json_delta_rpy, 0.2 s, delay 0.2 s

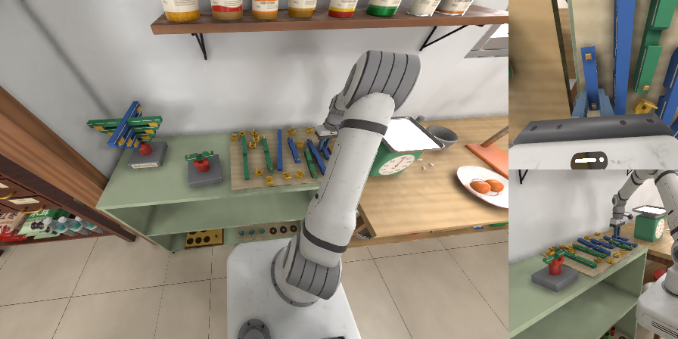R 565 -258 28, 1 0 -100, -6 100 -1, 19. Base. Camera -1 142 610, 62 -7 -78, -11 -99 0

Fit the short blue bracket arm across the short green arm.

{"arm": {"position": {"x": -2.2, "y": 24.1, "z": 25.2}, "rotation": {"roll": 0.0, "pitch": 0.0, "yaw": 0.2}, "grip": 0.00}}
